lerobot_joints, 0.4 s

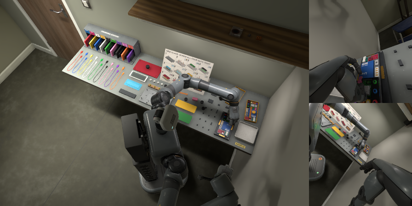R joints 95 142 -62 125 -44 91 144, 276 -317 1180, -4 -24 -97, 65 73 -21, 96, tips 17 -13 122, 29 106 123, 6 107 125, -18 107 121. L joints 49 48 -44 92 105 -72 -59, 564 88 842, -2 -13 -99, 14 98 -13, 13, tips 17 -26 108, 26 -67 109, 6 -44 75, -13 -40 66. Torso joints 579. Base. Camera 14 -427 2304, 2 48 -88, 98 -20 -8
{"right_j1.pos": 95.2, "right_j2.pos": 141.8, "right_j3.pos": -61.7, "right_j4.pos": 124.8, "right_j5.pos": -44.2, "right_j6.pos": 91.2, "right_j7.pos": 143.5, "right_grip.pos": 100, "right_thumb_x.pos": 16.9, "right_thumb_y.pos": -12.7, "right_thumb_z.pos": 121.9, "right_index_x.pos": 29.1, "right_index_y.pos": 106.0, "right_index_z.pos": 123.5, "right_middle_x.pos": 5.6, "right_middle_y.pos": 107.0, "right_middle_z.pos": 124.6, "right_ring_x.pos": -18.0, "right_ring_y.pos": 106.8, "right_ring_z.pos": 121.1, "left_j1.pos": 49.2, "left_j2.pos": 48.5, "left_j3.pos": -43.8, "left_j4.pos": 91.7, "left_j5.pos": 104.9, "left_j6.pos": -72.3, "left_j7.pos": -58.5, "left_grip.pos": 14, "left_thumb_x.pos": 16.9, "left_thumb_y.pos": -25.6, "left_thumb_z.pos": 107.8, "left_index_x.pos": 25.8, "left_index_y.pos": -67.3, "left_index_z.pos": 109.4, "left_middle_x.pos": 5.6, "left_middle_y.pos": -43.7, "left_middle_z.pos": 74.8, "left_ring_x.pos": -13.1, "left_ring_y.pos": -40.1, "left_ring_z.pos": 66.5, "t1.pos": 579.3, "forward.pos": 0.0, "left.pos": 0.0, "turn_left.pos": 0.0}

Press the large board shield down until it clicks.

{"right_j1.pos": 95.1, "right_j2.pos": 141.7, "right_j3.pos": -61.7, "right_j4.pos": 124.8, "right_j5.pos": -44.2, "right_j6.pos": 91.2, "right_j7.pos": 143.5, "right_grip.pos": 100, "right_thumb_x.pos": 16.8, "right_thumb_y.pos": -12.7, "right_thumb_z.pos": 121.9, "right_index_x.pos": 29.1, "right_index_y.pos": 105.9, "right_index_z.pos": 123.5, "right_middle_x.pos": 5.6, "right_middle_y.pos": 107.0, "right_middle_z.pos": 124.6, "right_ring_x.pos": -18.0, "right_ring_y.pos": 106.8, "right_ring_z.pos": 121.1, "left_j1.pos": 49.8, "left_j2.pos": 46.3, "left_j3.pos": -44.2, "left_j4.pos": 88.2, "left_j5.pos": 105.9, "left_j6.pos": -75.1, "left_j7.pos": -63.7, "left_grip.pos": 14, "left_thumb_x.pos": 17.0, "left_thumb_y.pos": -25.0, "left_thumb_z.pos": 107.7, "left_index_x.pos": 25.5, "left_index_y.pos": -66.7, "left_index_z.pos": 109.2, "left_middle_x.pos": 5.6, "left_middle_y.pos": -43.7, "left_middle_z.pos": 75.0, "left_ring_x.pos": -13.2, "left_ring_y.pos": -40.4, "left_ring_z.pos": 66.2, "t1.pos": 579.3, "forward.pos": 0.0, "left.pos": 0.0, "turn_left.pos": 0.0}
